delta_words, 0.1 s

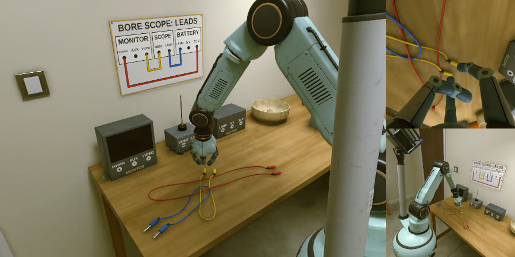R 25 571 823, 2 96 26, 11 -26 96, 31, tips 0 29 102, 20 12 147, -17 10 147. Base. Camera 629, -1 45 89, 100 3 0

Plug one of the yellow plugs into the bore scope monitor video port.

R right 2 down 32 away 1 ccw 1 close 1t500500500i500500500m500500500 B500500500
